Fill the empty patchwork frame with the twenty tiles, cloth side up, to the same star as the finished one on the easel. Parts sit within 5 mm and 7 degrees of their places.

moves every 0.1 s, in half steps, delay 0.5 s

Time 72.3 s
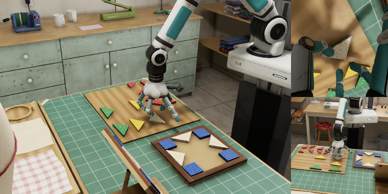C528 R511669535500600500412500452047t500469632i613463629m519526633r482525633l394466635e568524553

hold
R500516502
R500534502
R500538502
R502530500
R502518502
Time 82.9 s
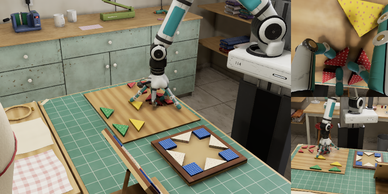C528 R514677572500600500528500596036t500474633i611464631m515521632r484521632l388463630e564526571

Rt500505500m497495500r503496500
Rt500504500m497495500r503495500
Rt500499500m500499500r503495500
Rt500501499m499498499r501499499
Rt500503497i500500499m498497497r501498497l501500501
R502498500t500504498i498501502r501499498l503501503
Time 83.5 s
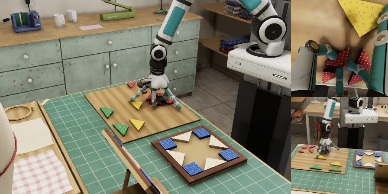C528 R514677572500600500529500596028t500479633i611464631m513518633r487519633l388463630e564526571

R502484500i497501503l505502504
R502466496t500503499i496501503l505502504
R506444470t500502499
R512434440l505501504
R517450406i497501502l505501504
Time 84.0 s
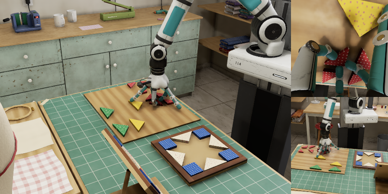C528 R514677572500600500529500596025t500479632i611464631m513517633r488516633l388464630e564525571

R523474384i496501503m498498499
R523490374l501501501
R523498374
R523500374t500503498i498501501m498498498
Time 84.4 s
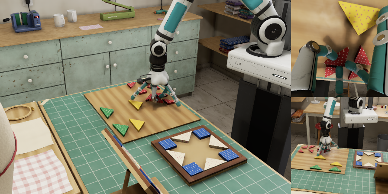C528 R515669567500600500528500596025t500480633i606466635m512516633r488516633l394466635e571519568

R523498374i498501501
R523498374i498501501
R523500374
R523500374
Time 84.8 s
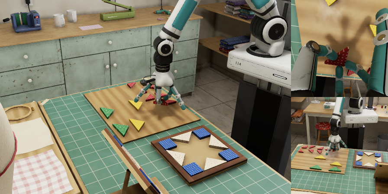C528 R519664543500600501529499596025t500480633i603467638m512516633r488516633l398467638e575517555

R521502376
R521512384
R519522400
R513526430
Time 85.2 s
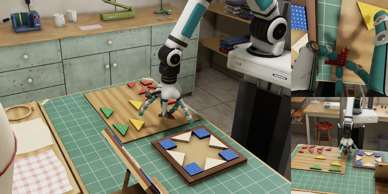C528 R524664515500600501529499596025t500480633i600468639m512517633r488516633l397467638e578520542

R506524460
R502514486
hold
Ri501499499r502499499
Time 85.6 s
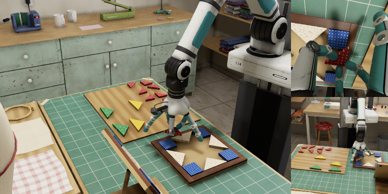C528 R528665492500600501528499596025t500480633i600468639m512517633r488516633l397467638e579524532

hold
hold
hold
hold
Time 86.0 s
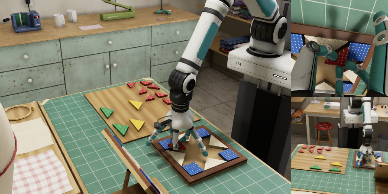C528 R530670481500600501529500596025t500480633i600468639m512517633r488516633l397467638e578529525

R500498504
hold
R500498504
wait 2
R500506502t500502498i501500500m498498499l499499499
R500512502i502500499
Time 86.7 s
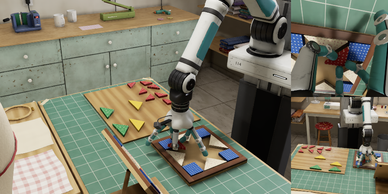C528 R530670481500600500528500596025t500480633i601467638m512517633r488516633l397467638e578529525

R500514502i502500499m498499499r502500499
R500512502t500501499i503499498l499500499
R500510502i503499498l498499498
R498506502i503499498r501499499l497499498
R496504502i503499498m499499499l497499498
R496504502i503499498l498499498
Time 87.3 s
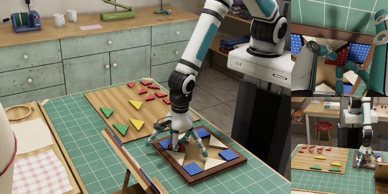C528 R530672481500600500528500596025t500480633i602467638m512517633r488517633l397466637e577530525

R496502502l497499497
R498500502i502499498
Ri502499498r500499499
hold
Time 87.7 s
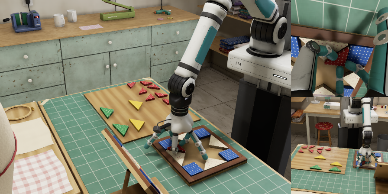C528 R529674481500600500528500596025t500480632i606466635m512517633r488517633l394465635e576532524

Rt500501500l496499497
R500496502t500501500i501500499r501500500l499500499
Rt500499500i501500500m501500500r500501500l501500500
R500494502m501501500
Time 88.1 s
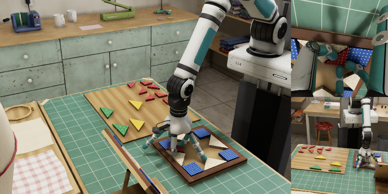C528 R529675481500600500528500596025t500480632i608465634m512517633r488517633l394465635e576532524

R500492504i501500499r499501500l503501503
R500478504t500496500i503499498m503504500r497503500l499500500
R500464512t500495500i504499497m503504500r497503500l495499496
R496452546500498500500i503499497l494498495
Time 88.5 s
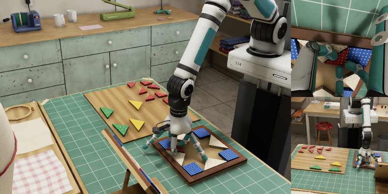C528 R529675481500600500528500596025t500480633i607465634m512517633r488517633l393465634e576532524

R491452588i502499498
R485466620
R483486636l497499497
R483498640
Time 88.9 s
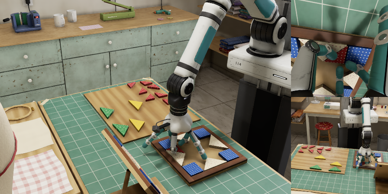C528 R529672481500600500528500596031t500477633i610464632m514519633r487519633l394465635e577529526

R483500642
R483498642l497499498
R483498642m500500499
R483500642502498500500l498500498
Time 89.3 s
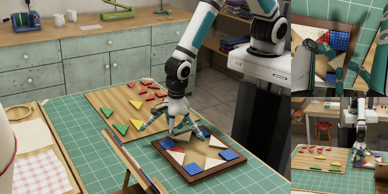C528 R526664501500600500528500596036t500474633i612463630m516521633r485521633l389464631e578521539

R483500642l499500499
R483498640
R483498640
R483498642
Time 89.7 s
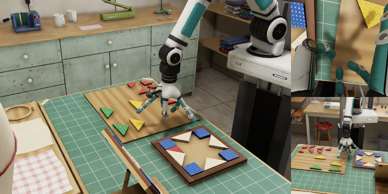C528 R523664527500600499528501596036t500474633i612463630m516521633r485521633l389464631e577518550

R483500642
R483500642502498502500
R483500640
R483506632
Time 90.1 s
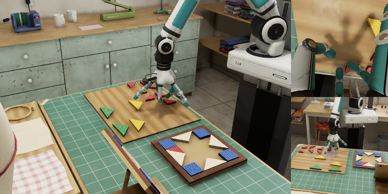C528 R519664561500600499527501596036t500474633i612463630m516521632r485521633l387463629e574516568

R485516618
R491522584
R494520550
R496512520
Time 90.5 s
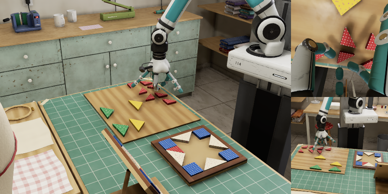C528 R515664591500600499526501597036t500474633i612463630m516521632r485521633l387463629e573519582

hold
hold
hold
R502498500500500500500
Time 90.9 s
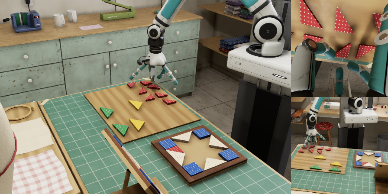C528 R513667612500600499526501597036t500474633i612463630m516521632r485521633l387463629e570523591

hold
R502508498
R502524496500498500500
R502534496
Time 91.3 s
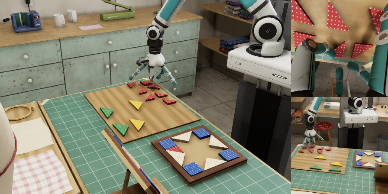C528 R512669615500600500526500597036t500474633i612463630m516521632r485521633l387463629e569524593

R502532498
R502524500
R502514500
R502506500
R502502500
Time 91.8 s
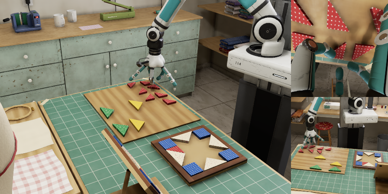C528 R512672614500600500525500597036t500474633i612463630m516521632r485521633l387463629e567527593

hold
hold
Rm500500501
hold
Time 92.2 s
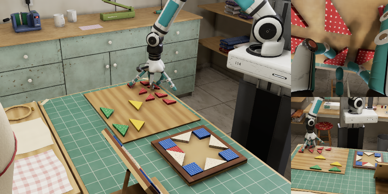C528 R512677614500600500525500597036t500474633i612463630m516521632r485521633l387463629e564530594

R504498498
R504498496
hold
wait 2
Rt500504500m497497500r502497500
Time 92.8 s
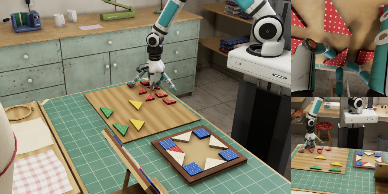C528 R512677614500600500525500597036t500474633i612463629m515521633r485521633l387463629e565529594

Rt500505500m497496500r503496500
Rt500505500m497496500r503496500
Rt500504500m497495500r503496500
Rt500504500m497495500r503496500
Rt500500499m499499499r500499499
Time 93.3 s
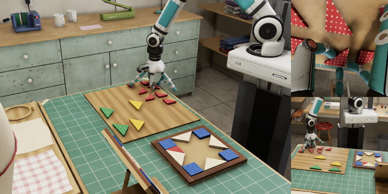C528 R512677614500600500525500597035t500475633i612463629m515521633r485520633l387463629e565529594

Rt500502497i499501501m498498497r502498497l503501502
Ri496501503l505502505
R502492498t500503499i495502504m498498498r502498498l505502505
R504474498i494502505l505502504
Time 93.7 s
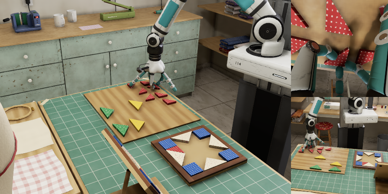C528 R512677614500600500525500597025t500479633i612463629m512516634r488517634l387463629e565529594

R510454482i494502505l505501504
R518434454i494502504l504501503
R529438422i494502504l505501504
R539462394
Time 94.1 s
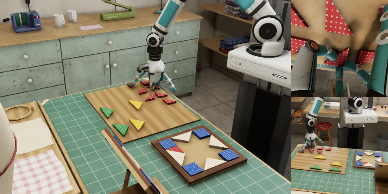C528 R512677614500600500525500597025t500479632i611464631m512516633r488517632l390464632e565529594

R545486380
R545496376l500500499
R547500374
R547500374498502500500i499500501r502498499l500500499
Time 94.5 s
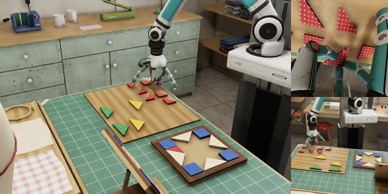C528 R516665605499600500525500597025t500479633i602467637m512516633r488517632l396466637e572520587

R547498376l501501501
R547498376
R547500374
R547500374
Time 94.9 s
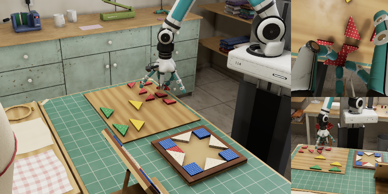C528 R525664578500600501525499597025t500479633i600467639m512516633r488517632l399467638e578514574

R545500376498502498500
R545500376
R545498374
R547498374
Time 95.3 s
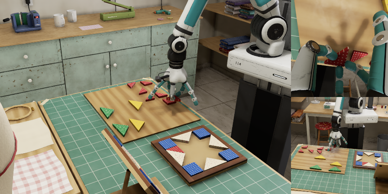C528 R534664555499600501526500597025t500479633i600467639m512516633r488517633l399468639e581512564

R547500376
R545500376
R543498374498502500500
R545498374
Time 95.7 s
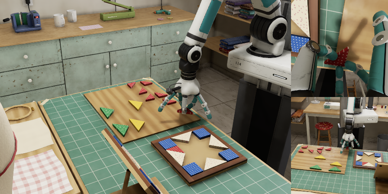C528 R545664525500600501527499596025t500479633i600467639m512516633r488517633l400468639e587512548

R543506380
R539518390
R531526412
R520528444
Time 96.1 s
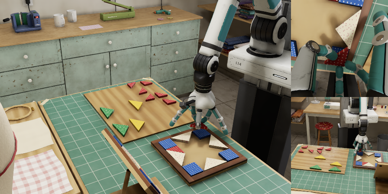C528 R555664498500600501527499596025t500479633i600467639m512516633r488517633l400468639e592514535

R510520474
hold
R500500500
hold
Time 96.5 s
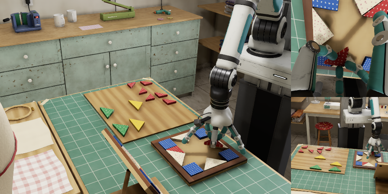C528 R563667474500600501528499596025t500479633i600467639m512516633r488517633l400468639e595520522

hold
hold
hold
R498496506
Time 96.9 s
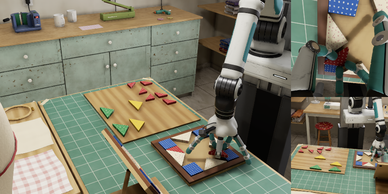C528 R565670471500600500528500596025t500479633i600467639m512516633r488517633l400468639e595523519

hold
R498498504
hold
Rt500503498m498499500
hold
R500504502i501500499l499499499
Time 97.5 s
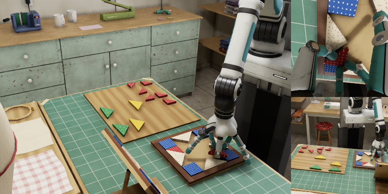C528 R564670471500600500528500596025t500479633i600467639m512516633r488517633l400468639e595523519

R498512502t500502499i503499498l498499498
R498514502i504499497r501498499l496498497
R500512502t500501499i505499497l496498497
R502510502i504499497m499499499r501499499l496499497
R504508502i503499497l497499498
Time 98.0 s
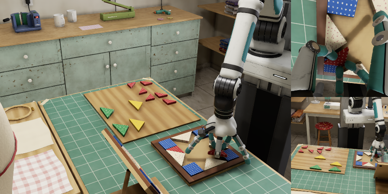C528 R564670471500600500528500596025t500480633i600467639m512516634r488517633l400468639e594523519

R504504502i503499498l497499498
R504504502l497499498
Ri502499499
Ri501500499
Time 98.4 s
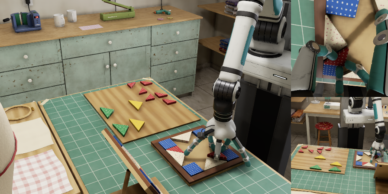C528 R564673471500600500528500596025t500479633i604466636m512516634r488517633l396466636e593525517

Ri502499498
hold
Ri502499498
R500496502t500501500i501500499r501500500
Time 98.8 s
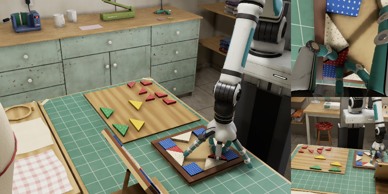C528 R565675471500600500528500596025t500479633i608465633m512516634r488517633l392465634e593526517

Rt500499500i500501500m500501500r500501500
R500494502i501500500m501501500r499501500
R500492502t500498500
R500484504t500496500i504498496m503504500r497503500l498499498
R500472508t500496500i505498496r497504500l497499497
R492458526500492500500i504498496m503504499l496499497
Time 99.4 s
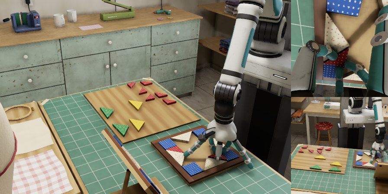C528 R565675471500600500528500596025t500479633i607465634m512516634r488517633l392465633e593526517

R480450550500478500500i503499497r499502500
R473462574500458500500
R467480590500442500500l499500499
R465492596500434500500
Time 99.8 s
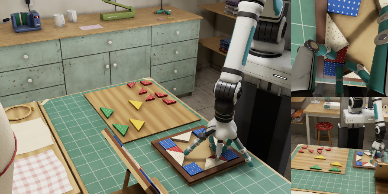C528 R565672471500600500528500596032t500475633i609464632m514519633r485519633l390464632e594524519

R463496596500430500500
R463498598502428500500m500499500
R463498598502426500500
R465500598500426500500
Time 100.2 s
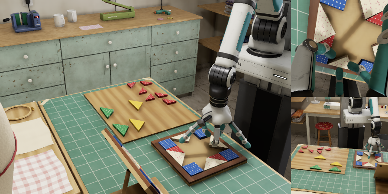C528 R559664485500600500500500600036t500474633i612463629m516522633r484521633l388464630e594516529

R465500598500428500500
R465498598502428502500
R465498596502426502500
R465498596500426500500
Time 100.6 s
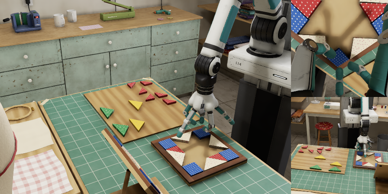C528 R551664505500600500450500586036t500474633i612463629m516521633r485521633l387464629e590513539

R463500596500428500500
R463498596502428500500
R465498596502426502500
R465498596502426502500
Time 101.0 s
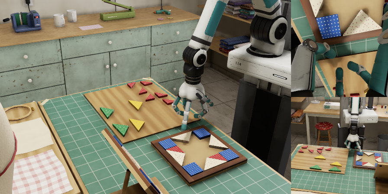C528 R544664526500600500412500548036t500474633i612463629m516521632r485521633l387464629e587512549

R465500596502428500500
R465500596502428500500
R463498596502426502500
R463500596502426502500
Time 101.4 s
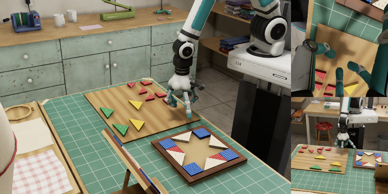C528 R536664546500600499400500497036t500474633i612463629m516521632r485521633l387464629e583512559

R465502594502428500500
R467510588502430500500
R471518578502434500500
R480520556500450500500
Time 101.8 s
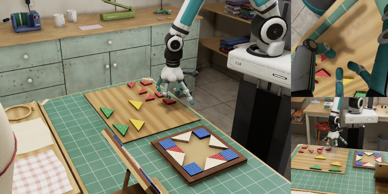C528 R528664567500600500416500446036t500474633i612463629m516521632r485521633l387464629e579513569

R488516532500468500500
R496508514502484502500
R500502504
hold
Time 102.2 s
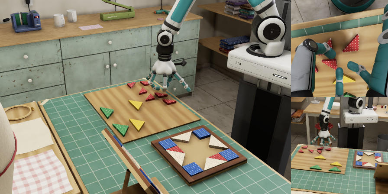C528 R521666584500600500448500414036t500474633i612463629m516521632r485521633l387464629e575516576

hold
hold
hold
R504498498
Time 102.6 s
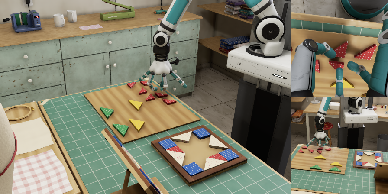C528 R519669590500600500467500405036t500474633i612463629m516521632r485521633l387464629e572519581

R504498496
hold
hold
hold
R502518500
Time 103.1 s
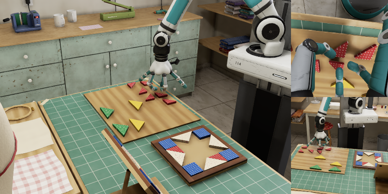C528 R519669590500600500467500406036t500474633i612463629m516521632r485521633l387464629e572519580

R502534500
R502538500
R502528502
R502518502
R502510500
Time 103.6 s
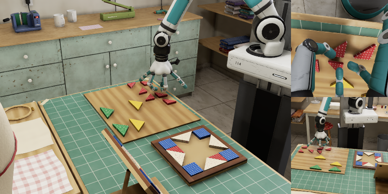C528 R519669590500600500467500406036t500474633i612463629m516521632r485521633l387464629e571520580

hold
hold
R502500500
hold
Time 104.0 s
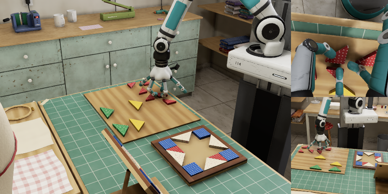C528 R519676590500600500467500406036t500474633i612463629m516521632r485521633l387464629e566524581

Rt500502500m499499500r501498500
Rt500505500m497496500r503496500
Rt500505500
Rt500505500m497496500r503496500
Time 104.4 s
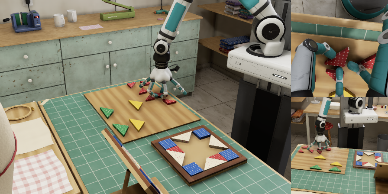C528 R519677590500600500467500406036t500474633i612463629m516521632r485521633l387464629e566525581

Rt500504500m497496500r503496500
Rt500500499m499500500r500499500
Rt500502498i498501502m498499498r501498498l502500502
Ri496502504l506502505
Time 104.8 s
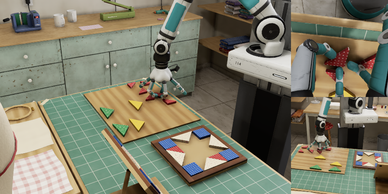C528 R519678590500600500467500406032t500476633i612463629m515520633r486520633l387464629e566525581

R502496500i495502505m498498499r502498498
R502480500i494502505l506502505
R502464494i494502505m499498499l506502505
R506442466l506502504
